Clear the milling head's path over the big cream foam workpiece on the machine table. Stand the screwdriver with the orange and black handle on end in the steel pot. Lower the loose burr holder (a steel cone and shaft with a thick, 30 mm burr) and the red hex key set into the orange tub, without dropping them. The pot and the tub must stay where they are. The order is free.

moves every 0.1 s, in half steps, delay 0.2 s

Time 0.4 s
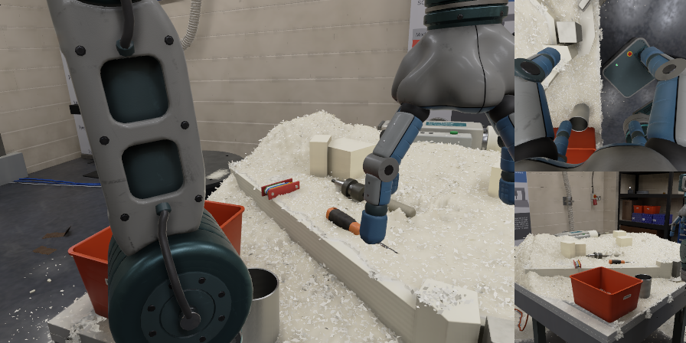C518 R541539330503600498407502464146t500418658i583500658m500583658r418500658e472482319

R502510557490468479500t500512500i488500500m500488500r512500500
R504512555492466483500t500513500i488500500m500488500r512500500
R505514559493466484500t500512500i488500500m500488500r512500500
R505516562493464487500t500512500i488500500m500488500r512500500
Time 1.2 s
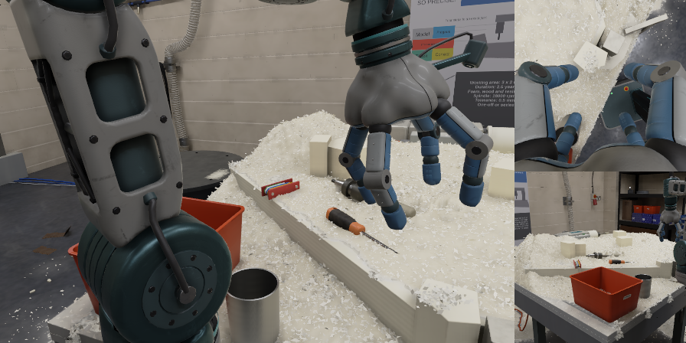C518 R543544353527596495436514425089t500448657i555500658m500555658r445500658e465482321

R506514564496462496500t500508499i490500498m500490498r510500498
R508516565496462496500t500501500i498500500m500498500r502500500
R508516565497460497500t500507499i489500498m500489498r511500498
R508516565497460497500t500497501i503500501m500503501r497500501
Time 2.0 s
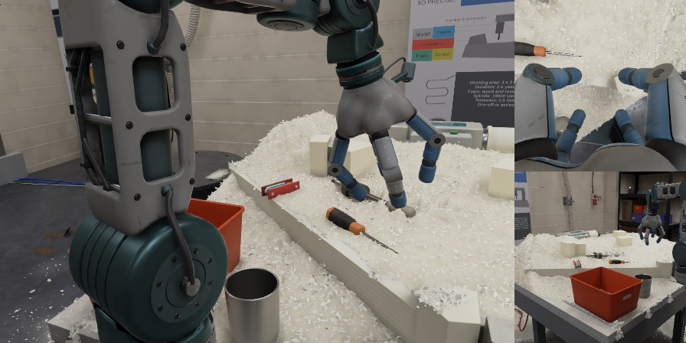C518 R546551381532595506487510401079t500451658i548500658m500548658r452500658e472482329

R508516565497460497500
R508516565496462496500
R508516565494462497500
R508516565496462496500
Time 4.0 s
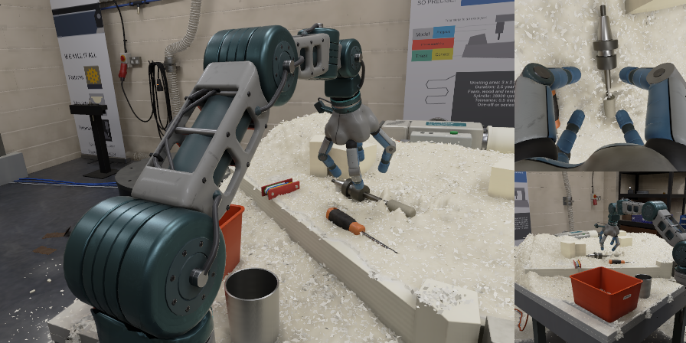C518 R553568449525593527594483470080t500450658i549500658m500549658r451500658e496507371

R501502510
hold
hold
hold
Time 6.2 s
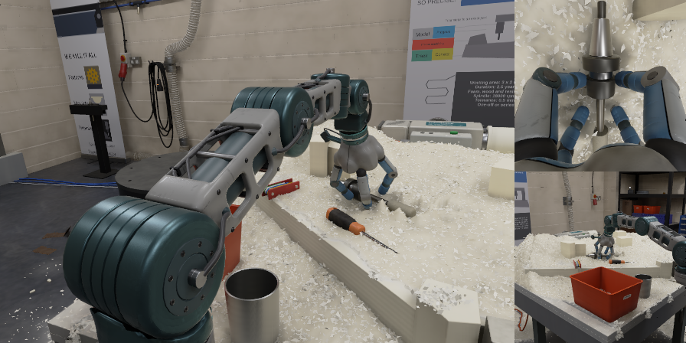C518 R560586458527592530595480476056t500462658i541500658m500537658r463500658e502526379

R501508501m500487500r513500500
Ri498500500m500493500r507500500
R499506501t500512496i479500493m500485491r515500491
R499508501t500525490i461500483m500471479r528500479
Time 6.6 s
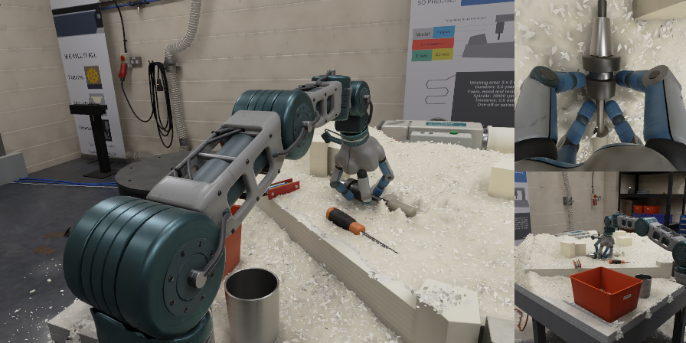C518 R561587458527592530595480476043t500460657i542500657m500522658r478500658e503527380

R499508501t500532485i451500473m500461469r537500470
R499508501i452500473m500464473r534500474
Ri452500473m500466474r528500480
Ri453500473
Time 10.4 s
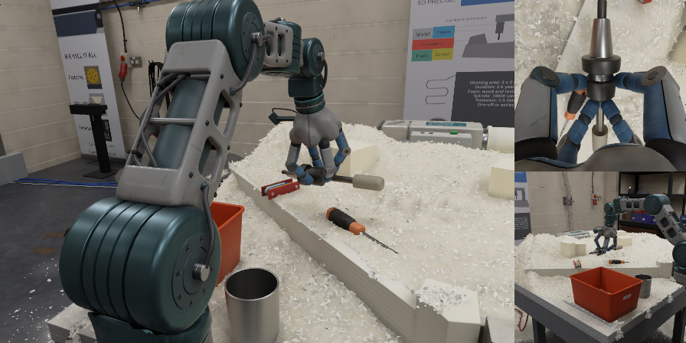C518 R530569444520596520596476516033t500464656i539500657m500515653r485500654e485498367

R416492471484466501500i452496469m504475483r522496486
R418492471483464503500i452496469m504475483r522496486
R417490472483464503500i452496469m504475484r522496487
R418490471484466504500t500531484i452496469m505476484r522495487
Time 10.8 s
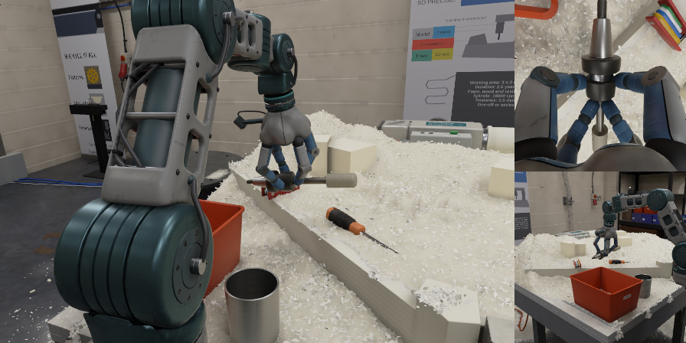C518 R513568437516598513589480541033t500464656i538500657m500515653r485500654e477492362

R418490471486466505500i452496469m505476484r521495487e476488481
R418492471486464505500i451496468m505476484r521495487e480490483
R418492471486464505500i451496468m505476484r521495487
R416492471486466505500i451496468m505476484r521495487
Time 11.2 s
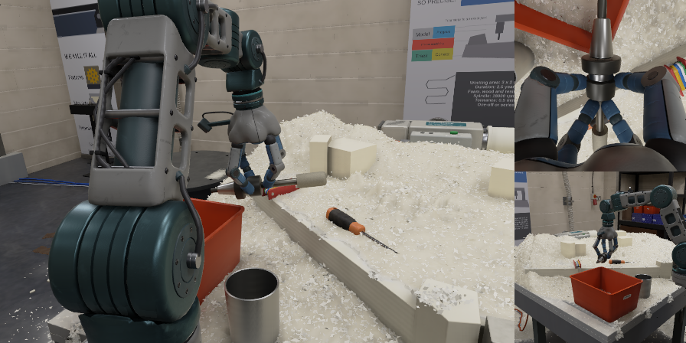C518 R496566431511599506575488565033t500464655i538500657m500515654r485500654e471489359

R416490471487466507500i451496468m505476485r521495487
R420492472489464508500i451496468m505477485r520495488
R421492471489464508500i451496468m505477485r520495488
R418492471487464510500i451496468m505477485r520495488
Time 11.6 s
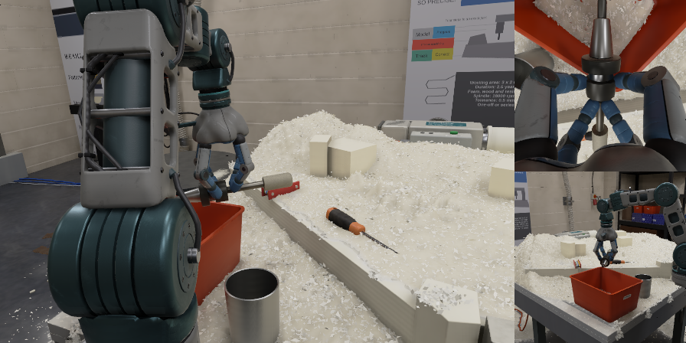C518 R479565425507600499557497582033t500464655i538500657m500515654r485500654e466487355

R418494471487464510500i451496467m505477485r520495488
R420510472490466510500i451495468m505478486r520494489
R424532474490468510500i451495468m505478486r519494489
R441562479491476508500i451495467m506478486r519494489
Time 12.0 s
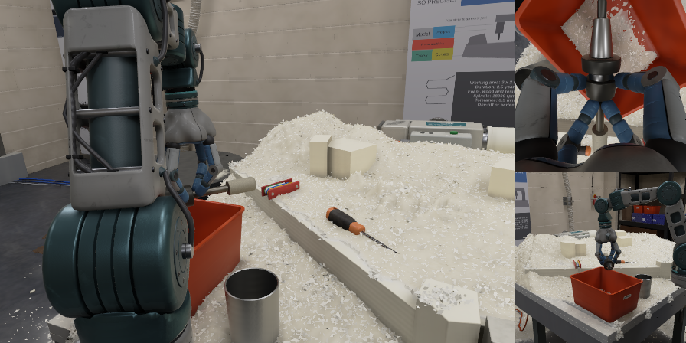C518 R462565418502600491533508594033t500464655i538500657m500515654r485500654e461486353

R465588487496484507500i451495467m506478486r519494489
R486598494i451495467m506478487r519494489
R496596499i451495467m506479487r519494489
R500586500i451495467m506479487r518494489
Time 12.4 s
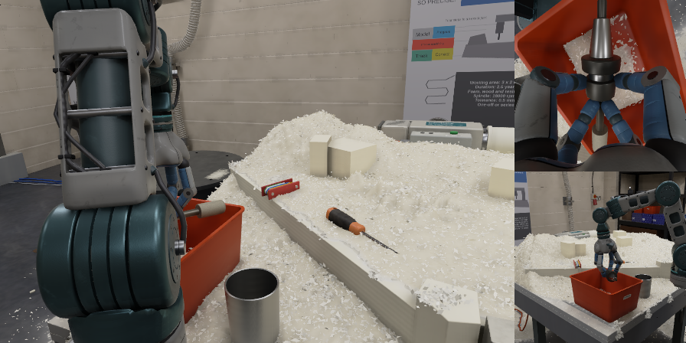C518 R449577414499599486514514598033t500464655i538500657m500515654r485500654e458487356

R501578499500500500500i451495467m506479487r518494489
R501566499i451495467m506479487r518494489
R500556500i451495466m506479487r518493489
R500546500i451495467m506480488r518493490
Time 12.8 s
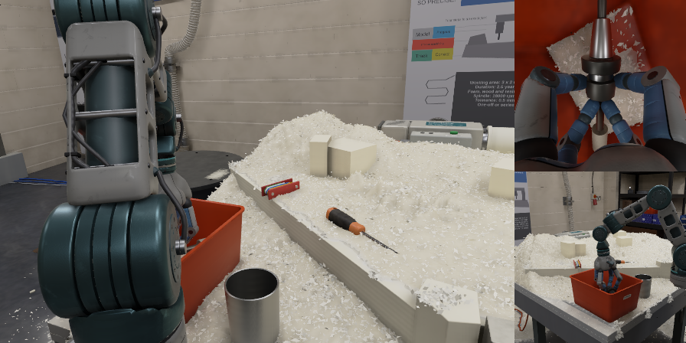C518 R449596413498599486513515598033t500464655i538500657m500515654r485500654e457491364

R501536499i451495467m506480488r518493490
R501526501t501532483i451495466m506480488r517493490
R500518500i451495466m506480488r517493490
R500508500i451494466m507481488r517493490
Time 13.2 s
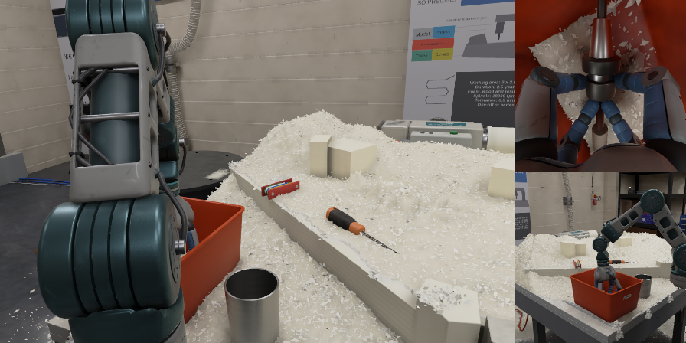C518 R449607413498599486513515598033t500464655i538500656m500515654r485500654e456494369

R500504500499500501500i451494466m507481489r517493491
Ri451494466m507481489r517493491
Ri451494466m507482489r516493491
Ri451494466m507482489r516492491
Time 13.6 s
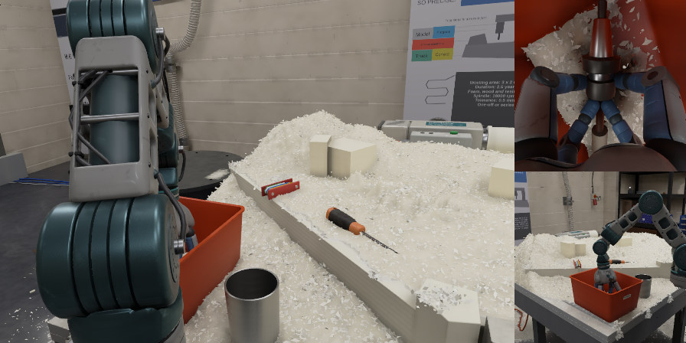C518 R449610413499599486514513598032t500464655i538500656m500515654r485500654e456495371

R501502499t500517493i472497487m503491495r508497496
R501500499t500499500i500500501m500499500r500500501e513506502
Rt500498500i502500500m500502500r498500500
Rt500496500i504500500m500504500r496500500
Rt500490501i510500500m500519502r482500501
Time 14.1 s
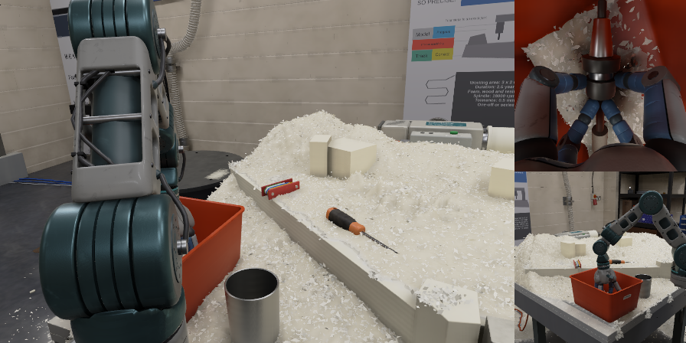C518 R449610413499599486514514598035t500462655i540500657m500516654r484500654e456495371

Rt500482501i517500500m500536503r464500502
R500492500t500485501i512500500r466500501
R500476500t500496501i503500500m500517501r482500501
R500452500t500505501i496500501r496500501
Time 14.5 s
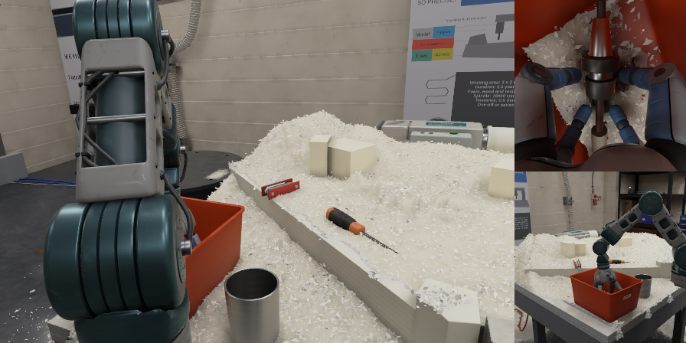C518 R449610413498599485514515598073t500448657i552500657m500540657r460500657e457496371

R500428500i495500500m500500501
R500410500i497500500
R500398500
R500392503
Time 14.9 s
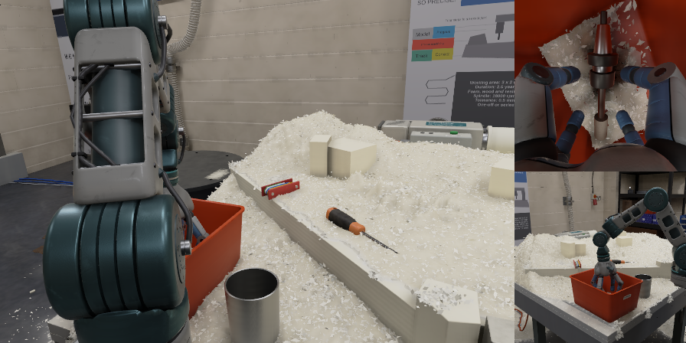C518 R449598413498599486513514598081t500450658i551500657m500550657r450500657e458492366

R503388503
R514396514503500497500
R533412534507502493500
R552442556511502492500
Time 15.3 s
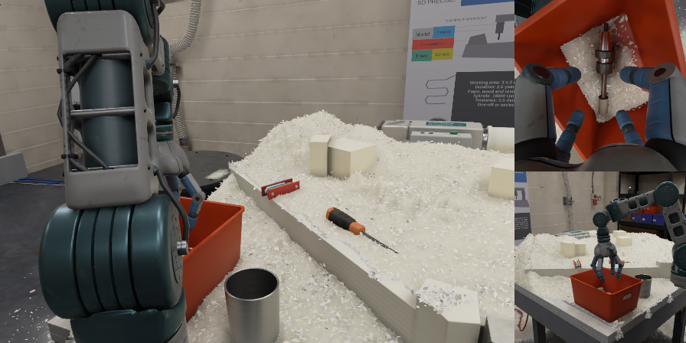C518 R449576414498599487513514598080t500450658i550500657m500550658r450500658e458487356

R566476570514502489500
R574500576517504486500
R575512580519504485500
R575516580521504485500
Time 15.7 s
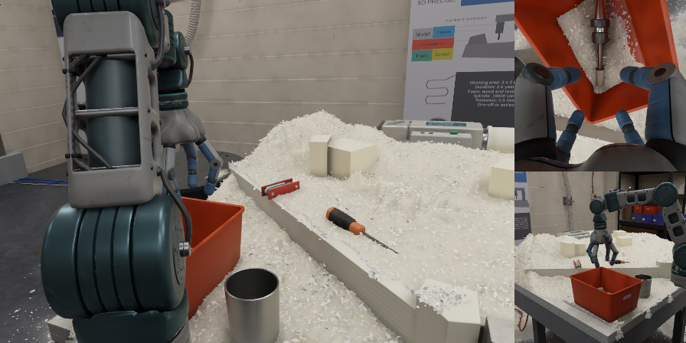C518 R461566426504600495515504599080t500450658i550500657m500550658r450500658e460487357

R578516580521502485500
R578514580521502485500
R578514580521504485500
R577516582520504486500
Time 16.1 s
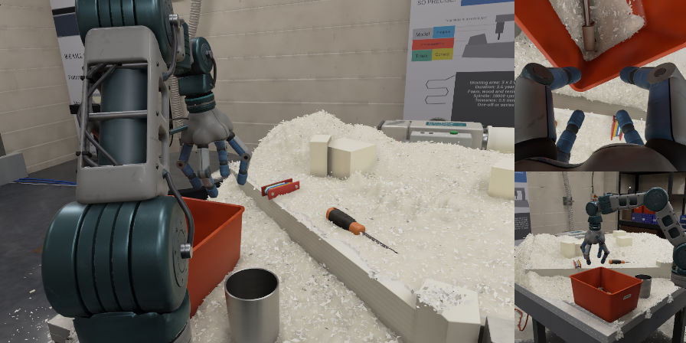C518 R476568443513599509517489598080t500450658i550500657m500550658r450500658e461492366

R577516582520502486500
R578516580523502486500
R577516579523504486500
R575514577521504488500
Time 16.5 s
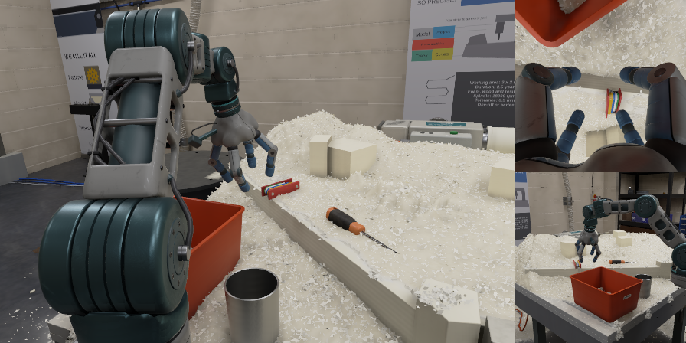C518 R492571460522595521518475595080t500450658i550500657m500550658r450500658e464500375

R570514577520502486500
R560512564517502489500
R545510546514502492500
R527506527
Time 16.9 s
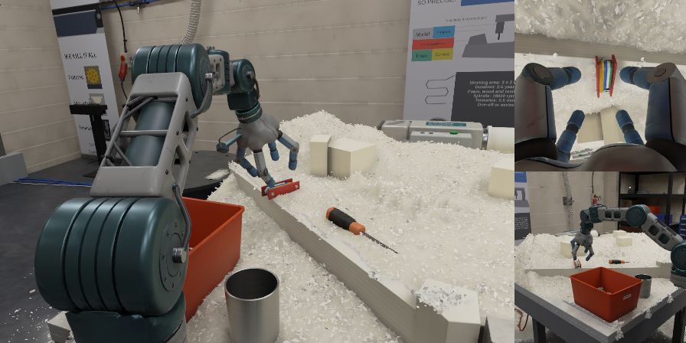C518 R507574476530589533517461590080t500450658i550500657m500550658r450500658e468510385

R513502513504500496500
hold
hold
hold
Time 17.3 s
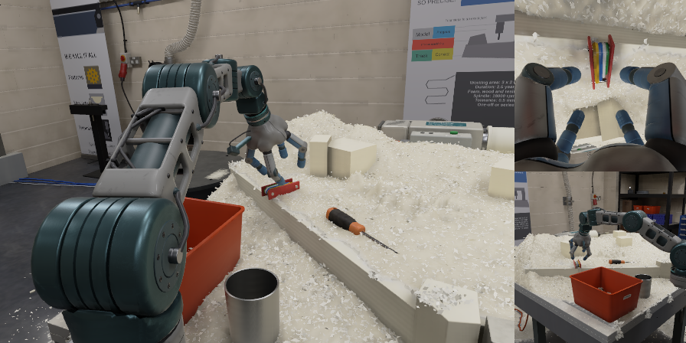C518 R512574481533587537516456588080t500450658i550500657m500550658r450500658e470517388

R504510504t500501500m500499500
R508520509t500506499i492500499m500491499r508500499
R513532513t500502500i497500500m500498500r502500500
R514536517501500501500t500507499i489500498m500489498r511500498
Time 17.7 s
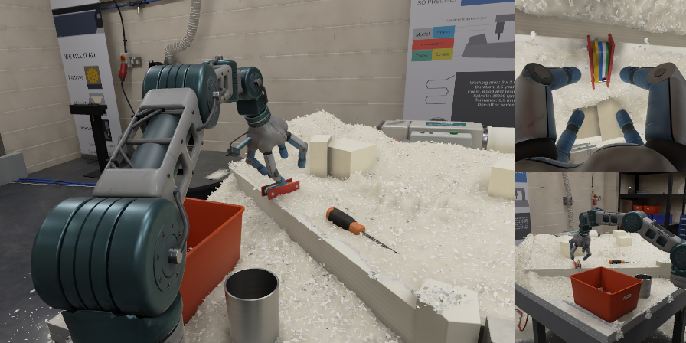C518 R512576481533586538516456588079t500451658i550500657m500549658r450500658e470517389

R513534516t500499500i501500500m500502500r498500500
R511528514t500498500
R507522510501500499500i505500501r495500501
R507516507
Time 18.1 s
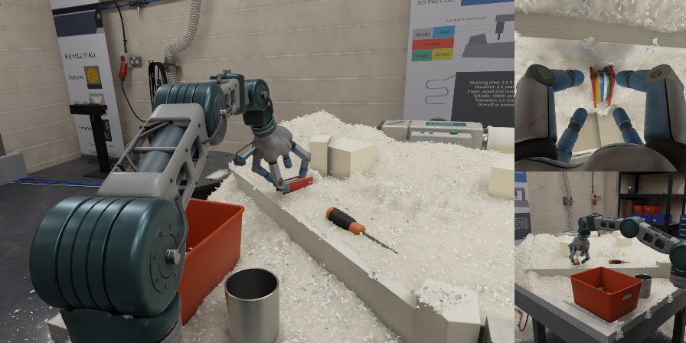C518 R515583484533587538517455588069t500455657i544500657m500543657r456500657e472524392

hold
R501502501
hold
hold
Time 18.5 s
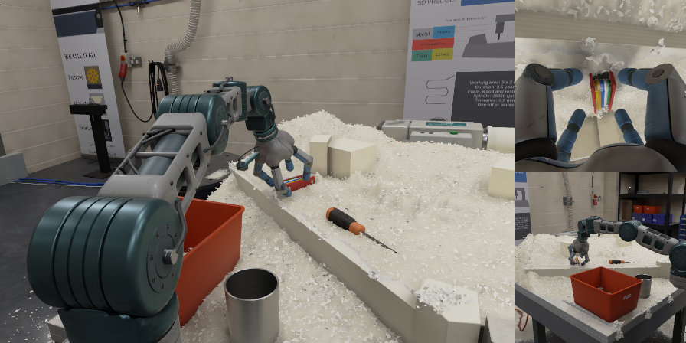C518 R516585485533586538516455588075t500453657i547500657m500547657r453500657e472528393

R496488496
R492474491
R487460487
R486458483
R492460486503500497500
R502464493509502494500e503464477
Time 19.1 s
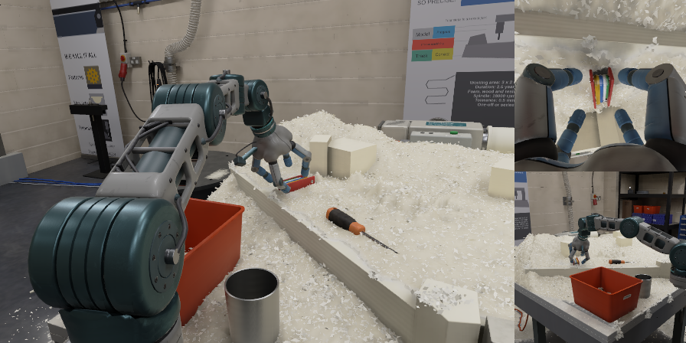C518 R514581484533586538516455588075t500453657i547500657m500547657r453500657e471523391

R518478504513504490500
R532494516517504486500
R536508523517502486500
R535516525516502490500
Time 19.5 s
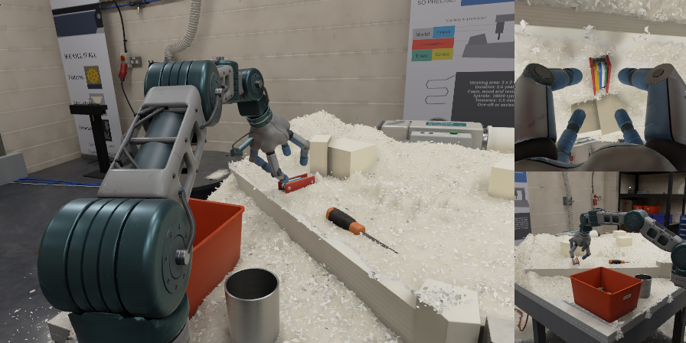C518 R515573483537582543516449585075t500453657i547500657m500547657r453500657e471516387

R532526524510502493500
R527532524
R521534524
R519530523
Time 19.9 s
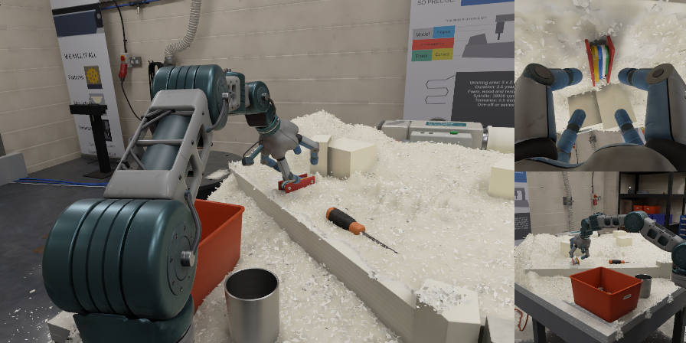C518 R523576488544575550513440579075t500453657i547500657m500547657r453500657e474519388

R515526519
R508518514
R506508506
hold
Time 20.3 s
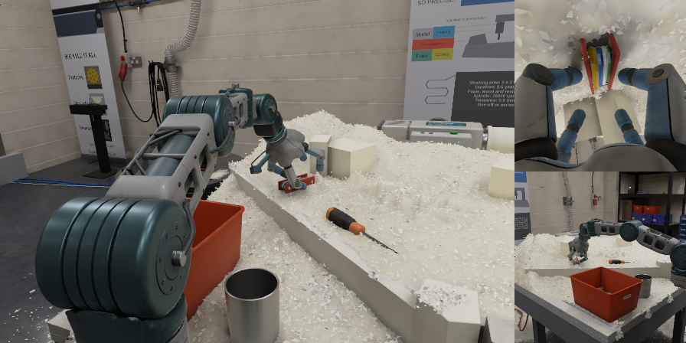C518 R526583492544575550513440579075t500453657i547500657m500547657r453500657e475530393

R501502501
hold
hold
Rt500499501
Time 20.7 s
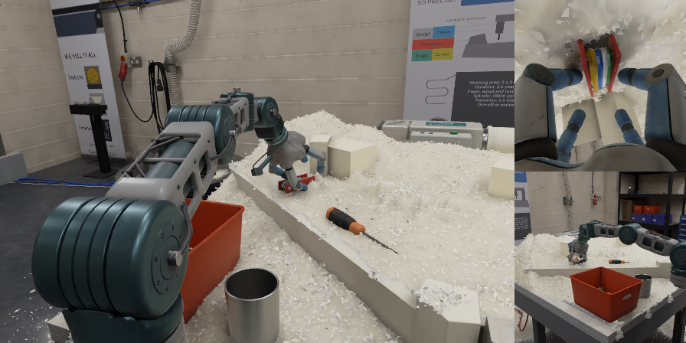C518 R527584493545574550513439579075t500453657i547500657m500547657r453500657e475533394

Rt500511500i488500500m500489500r512500500
hold
Rt500512500i488500500m500488500r512500500
Rt500502499i497500499m500497499r504500499
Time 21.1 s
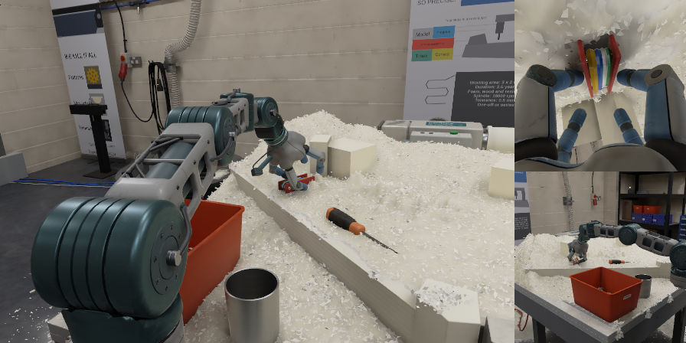C518 R527584493544574550513440579064t500459657i542500657m500542657r458500658e475533394

Rt500512495i479500492m500481493r519500492
Rt500524488i462500480m500466482r534500481
Rt500529485i456500474m500462476r538500476
Ri459500475m500477484r523500485
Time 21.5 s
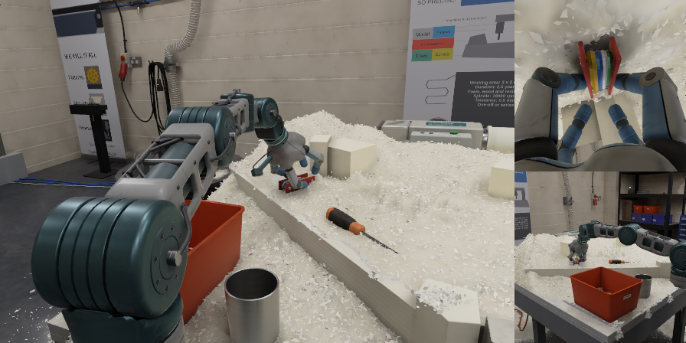C518 R527584493545574550512439579043t500465656i535500657m500526654r474500654e475533394

R497494497t500527487i459500476m500490494r510500494
R493486490r510500495
R486474483t500526487
R478462477
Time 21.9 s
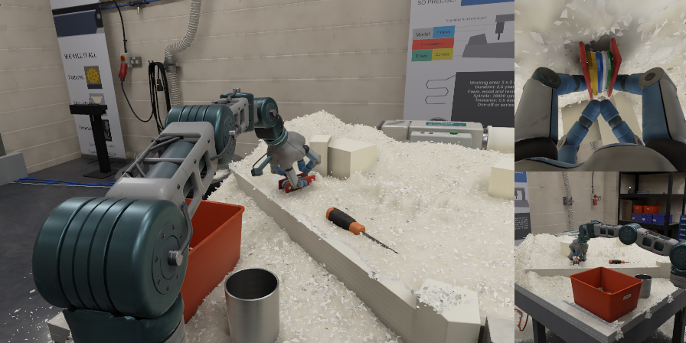C518 R527584493545574550512439579024t500466655i534500656m500510645r491500645e475532394

R474454470
R468448464
R472450466
R478462474
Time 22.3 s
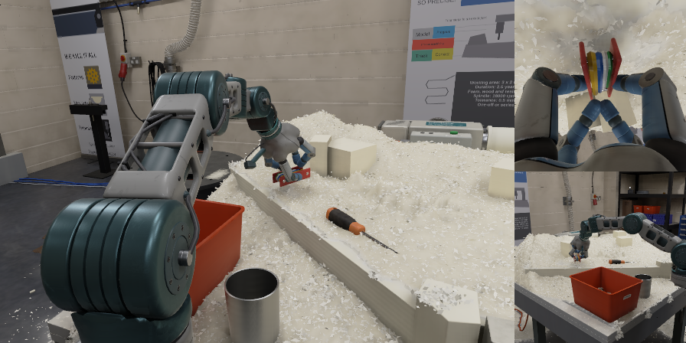C518 R522576488545574551512439578025t500466655i534500656m500510646r491500646e473520389

R487478484
R496490493
hold
hold
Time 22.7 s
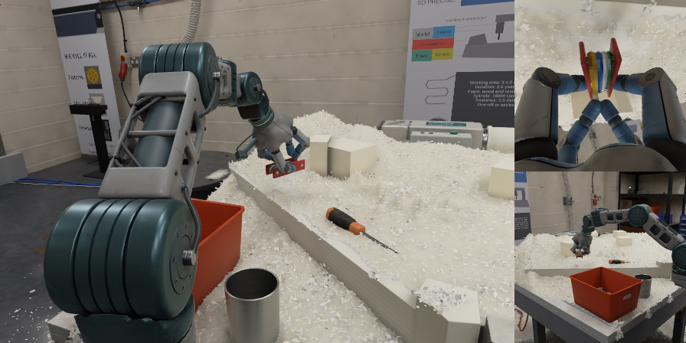C518 R519569483545574550512439578025t500466655i534500656m500510646r491500646e471510383

hold
R486498491499496501500
R469496480496490501500
R448492467494480500500
R434492455492474500500e498450446
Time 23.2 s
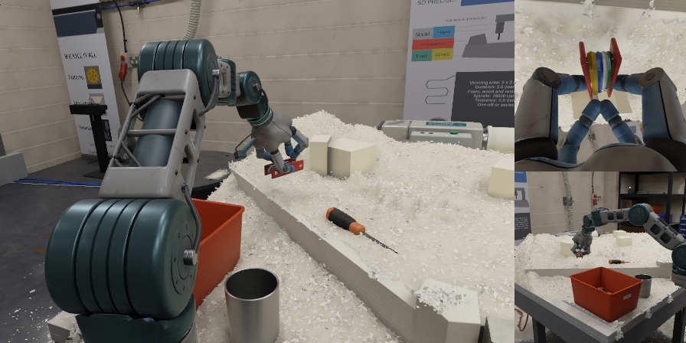C518 R517569482543575551511440579025t500466655i534500656m500510646r491500646e471509382

R420492447490468501500e497448436
R415492441489466500500e494450433
R407492439490464498500
R406492441493464498500
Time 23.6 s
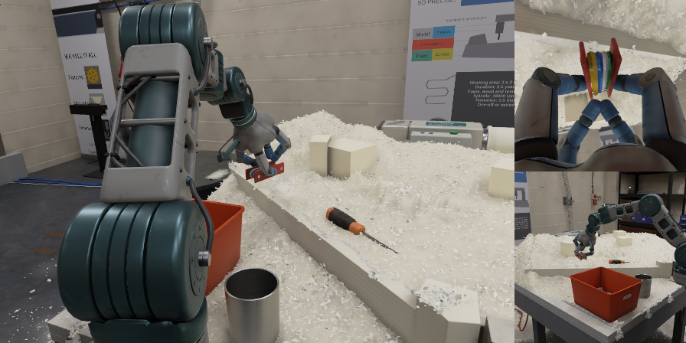C518 R502568473534577554495444583025t500466655i534500656m500510646r491500646e470499372

R407492439493464498500
R407492439493462498500
R409492441496462499500
R409492441497462497500
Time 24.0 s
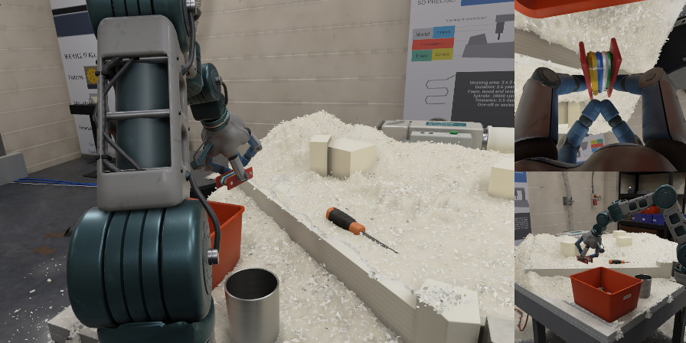C518 R483566460521579558472448581025t500466655i534500656m500510646r491500646e468490358

R407492439497464497500
R407496439500464497500
R410510442501464496500
R419532448501466496500
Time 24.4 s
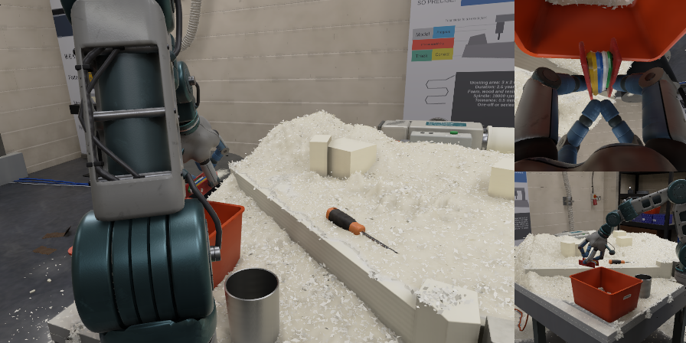C518 R463565448507579560451450571025t500466655i534500656m500510646r491500646e467484344

R438562462501476499500
R464588477500486500500
R486598489
R496594496
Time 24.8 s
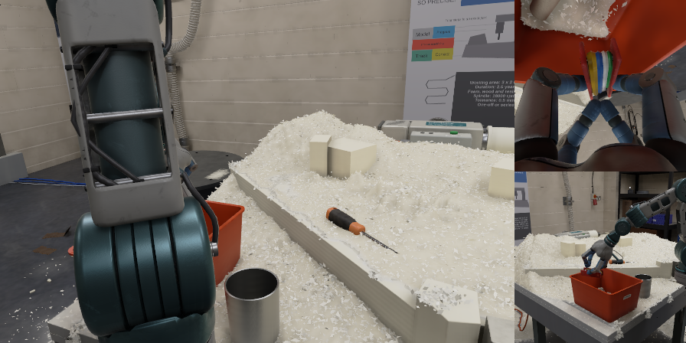C518 R448574438497578563436450559025t500466655i534500656m500510646r491500646e466483338

R500584500500498500500
R501576501e489528555
R503566500e491528548
R501558499e490526544
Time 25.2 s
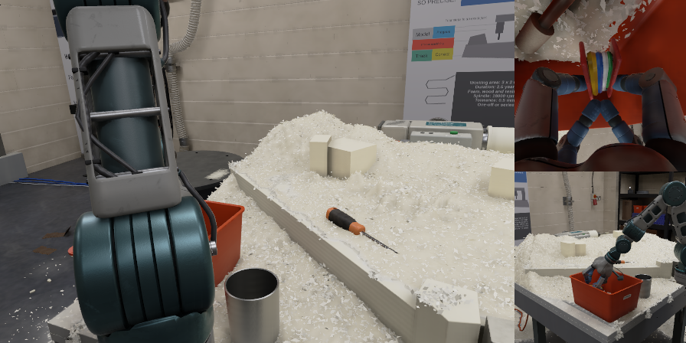C518 R447593437495578562434450557025t500466655i534500656m500510646r491500646e462487350

R500546500
R500538500
R503528500
R501520499t500526488i459499475r511500493
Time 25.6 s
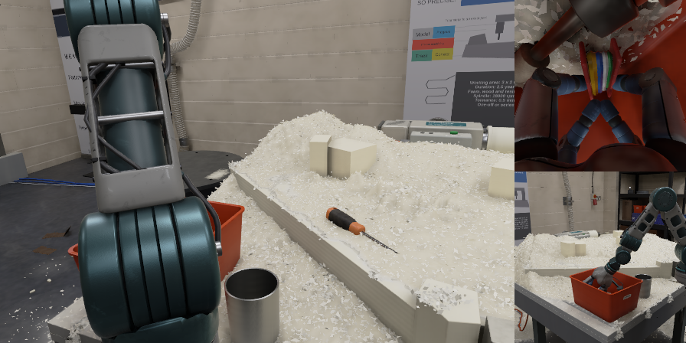C518 R447605437495578562435450557025t500466655i534500656m500510646r491500646e459492359

R500510500
hold
hold
hold
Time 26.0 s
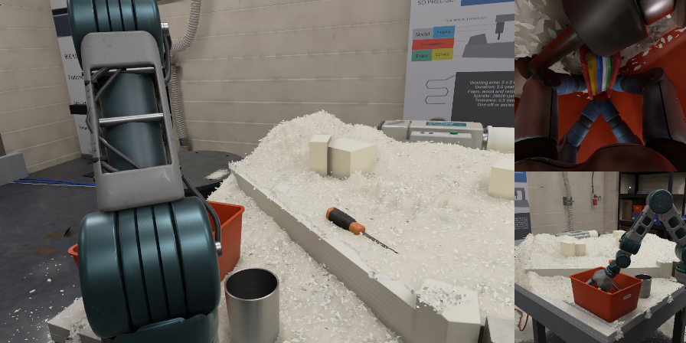C518 R447608437495578563435450557025t500466655i533500656m500510646r491500646e459494363

hold
Ri461499477
hold
hold
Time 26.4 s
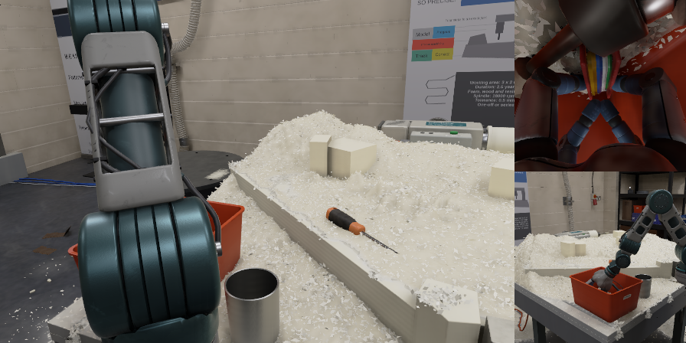C518 R447608437495578562435450557026t500465656i533500655m500510646r491500646e459494363

hold
hold
Ri461499477m500489492
Ri461499477
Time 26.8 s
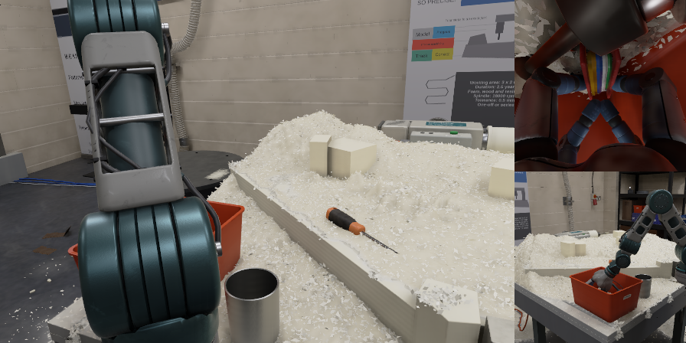C518 R447608437495578562435450557026t500465656i533500655m500510646r491500646e459494363

Ri461498477
Rt500527487i461498477
Ri461498477
Ri461498477
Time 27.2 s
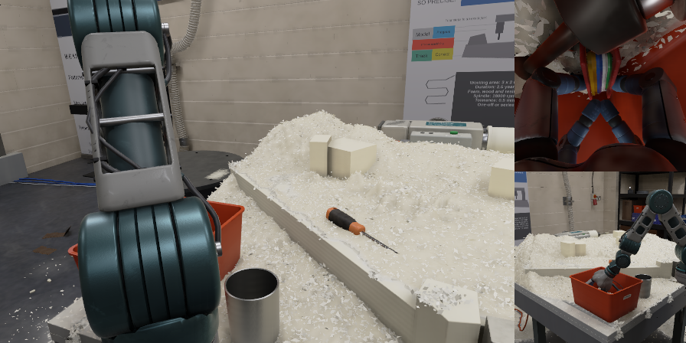C518 R447608437495578562435450557026t500465656i533500655m500510646r491500646e459494363

Ri461498477
Ri461498477
Ri461498477
Ri461498477
